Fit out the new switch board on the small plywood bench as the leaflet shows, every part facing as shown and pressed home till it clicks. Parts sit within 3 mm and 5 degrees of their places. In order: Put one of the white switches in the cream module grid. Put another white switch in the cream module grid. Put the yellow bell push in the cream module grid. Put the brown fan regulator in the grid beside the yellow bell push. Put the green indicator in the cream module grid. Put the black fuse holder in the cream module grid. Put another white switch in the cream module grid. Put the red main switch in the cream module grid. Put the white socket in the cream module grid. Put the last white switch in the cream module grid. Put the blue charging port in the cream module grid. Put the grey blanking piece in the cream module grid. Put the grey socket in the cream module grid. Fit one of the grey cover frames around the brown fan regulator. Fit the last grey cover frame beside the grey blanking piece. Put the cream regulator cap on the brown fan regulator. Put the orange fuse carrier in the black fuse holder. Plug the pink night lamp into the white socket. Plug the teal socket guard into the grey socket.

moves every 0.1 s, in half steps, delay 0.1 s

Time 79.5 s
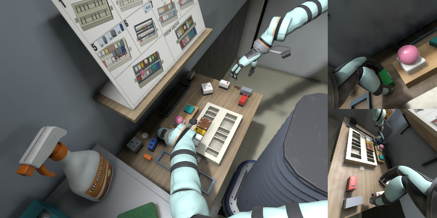C552 R568639389499600500402499481051t513508605i517571605m504571606e658578420 L486664335512597523588500453040t513486604i518434605m504434605e508593245

L500444498
L504432501e481464491
L515422509505500505500e485468493
L533422518508500514500e494486497
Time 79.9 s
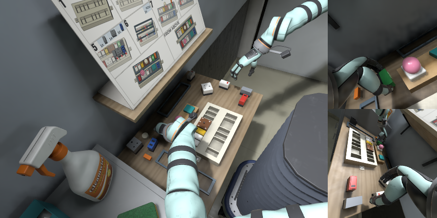C552 R568639389499600500402499481051t513508605i517571605m504571606e658578420 L486654335512597523589500453040t513486604i518434605m504434605e505588243

L557450534514500523500e510524510
L577482548519500530500e528562525
L588496554519500530500e540576539
L590500556516502523500e546572551
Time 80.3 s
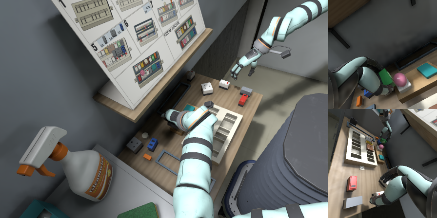C552 R568639389499600500402499481051t513508605i517571605m504571606e658578420 L497643343497595532587519454040t513486604i518434605m504434605e507592245

L589506558511502516500e546564559
L589508558506500509500e547556565
L588514556502500502500e549546569
L586518556497500495500e550534572
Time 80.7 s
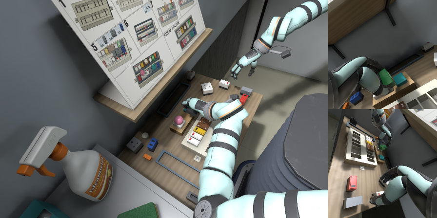C552 R568639389499600500402499481051t513508605i517571605m504571606e658578420 L516644356485590540583534456040t513486604i518434605m504434605e517606258

L581518557492500488500e552526574
L579516557487502481500e550516574
L572510551484502477500e544508571
L561504543482500475500e540500564
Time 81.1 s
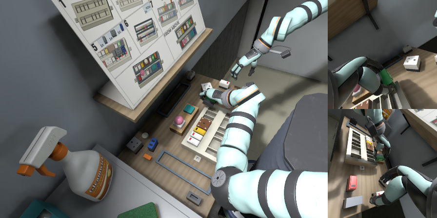C552 R568639389499600500402499481051t513508605i517571605m504571606e658578420 L534649369492594535586524454040t513487604i518434605m504434605e528612274

L549500535484500477500
L538498525489502482500
L524498514494502489500
L511498506497500493500
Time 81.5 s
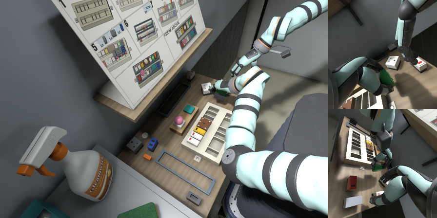C552 R568639389499600500402499481051t513508605i517571605m504571606e657578420 L546650377508597523588504452040t513487604i518434605m504434605e536612285

L504502503
L502506498
L500502498500500500500
L500500498
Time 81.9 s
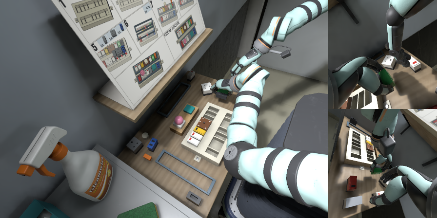C552 R568639389499600500402499481051t513508605i517571605m504571606e657578420 L547651379511597522588501452040t513487604i518434605m504434605e537612287

hold
hold
Lt502479495m500508498
hold
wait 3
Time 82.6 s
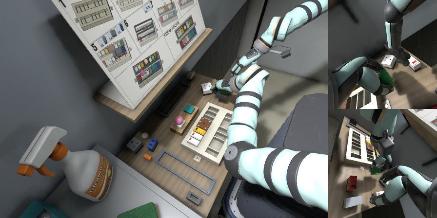C552 R568639389499600500402499481051t513508605i517571605m504571606e657578420 L547652379511597522588500452039t513486604i518434605m503434605e537612287

L499494496
hold
hold
hold
L502506498
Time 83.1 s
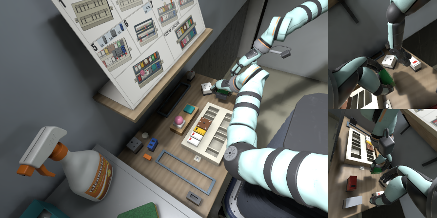C552 R568639389499600500402499481051t513508605i517571605m504571606e657578420 L547652378511597522588500452039t513486604i518434605m503434605e537612287

L500514498
L500522498
L500530498500502500500
L501532496e498496502
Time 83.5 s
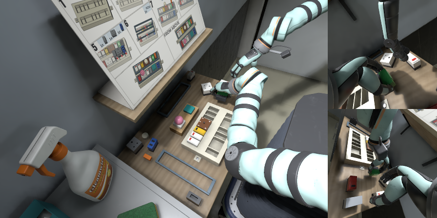C552 R568639389499600500402499481051t513508605i517571605m504571606e657578420 L547656379511597521588500452039t513486604i518434605m503434605e538612287

L499530496
L498522498
L500514498
L502506498
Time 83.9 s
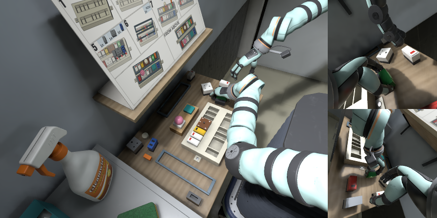C552 R568639389499600500402499481051t513508605i517571605m504571606e657578420 L547662379512597521587500451039t513486604i518434605m503434605e538612287

hold
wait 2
L499500496
L499502496
L498502498
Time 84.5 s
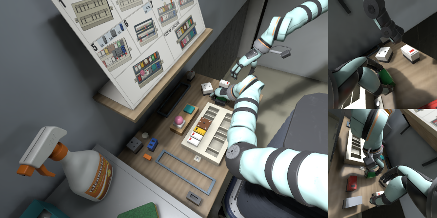C552 R568639389499600500402499481051t513508605i517571605m504571606e657578420 L547664379512597521587500451039t513486604i518434605m503434605e538612287

L500502498
hold
hold
hold
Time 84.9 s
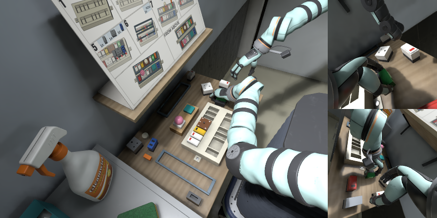C552 R568639389499600500402499481051t513508605i517571605m504571606e657578420 L547664379512597521587500451040t513487604i518434605m503434605e539613287

Lt500489498i500507499m500504499
Lt499500500i500501500m500501500
Lt500501500i500499500m500499500
Lt500501500i500498500m500498500
Lt500501500i500498500m500497500
Lt500502500i500497500m500497500
Lt500506500i500494500m500495500
Lt500505500i500496500
Lm500498500
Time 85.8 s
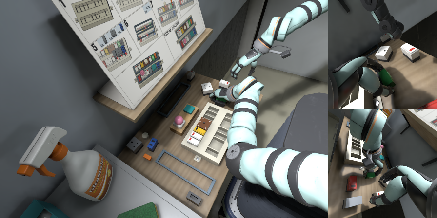C552 R568639389499600500402499481051t513508605i517571605m504571606e657578420 L547665379512597521587500451049t513491604i518429605m503429605e539613287

Lt500501500
L500492498
L500482498
L501476496
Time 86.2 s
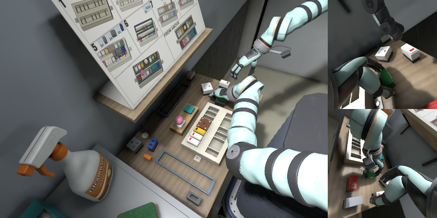C552 R568639389499600500402499481051t513508605i517571605m504571606e657578420 L547664379511597521587500451054t513494604i518427605m503427605e539613287

L501472496
L500474498
L500482498
L500490498
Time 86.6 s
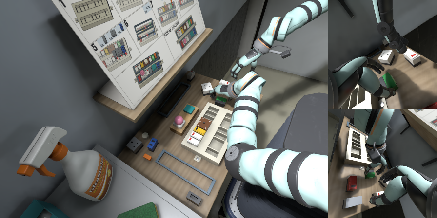C552 R568639389499600500402499481051t513508605i517571605m504571606e657578420 L547659378512597521587500451054t513494604i518427605m503427605e538612286

hold
hold
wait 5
Rt500498500i501502500m500502500 L496486489500502500500
L490474478500506500500e476496484
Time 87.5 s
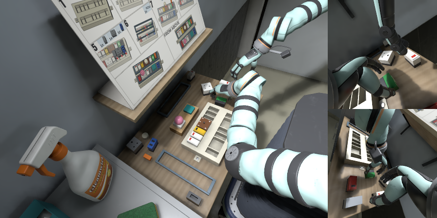C552 R568639389499600500402499481051t513508605i517571605m504571606e657578420 L547658379512597521587500451054t513494604i518427605m503427605e538612286

L480474462498510502500e463494469
L471478444495514503500e454494451
L462478426495520503500e443490431
L454480413495524503500e436480416
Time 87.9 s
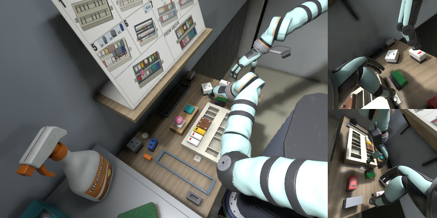C552 R568639389499600500402499481054t513506605i518572605m503573606e657578420 L543653371512598519584501445054t513494604i518427605m503427605e530612279

R499498496504492501500 L451482408493524503500e437470410
R497498493506480501500 L452482406493524503500e441462408
R493498493508470501500 L451486408493526505500e448454405
R491498492511462504500 L451488408495526505500e454446405
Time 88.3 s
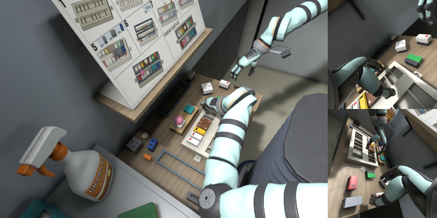C552 R568639388499600502403499474054t513506605i518573605m503573605e657577421 L533650351512598513572501431054t513494604i518427605m503427605e517606259

R490498490513452506500 L452488406495524505500e462438404
R488498490515444509500 L452488406495524505500
R486496489514442511500 L452484406495526503500
R487498492514442511500 L452482406495526503500
